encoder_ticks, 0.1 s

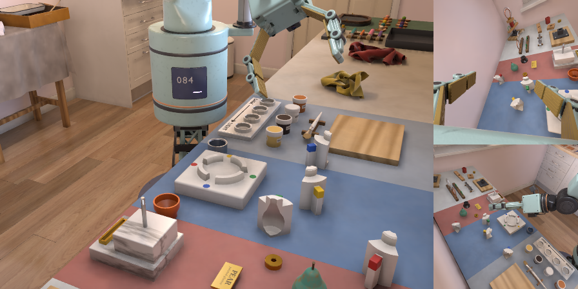R joints -24 32 138 23 -47 -145, 782 220 289, 84 5 -54, -30 -79 -54, 156. Torso joints 153. Base. Camera 1586 13 558, -89 5 -46, 6 100 0
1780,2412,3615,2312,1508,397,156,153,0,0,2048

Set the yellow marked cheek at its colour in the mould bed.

1797,2413,3588,2278,1581,594,116,153,0,0,2048
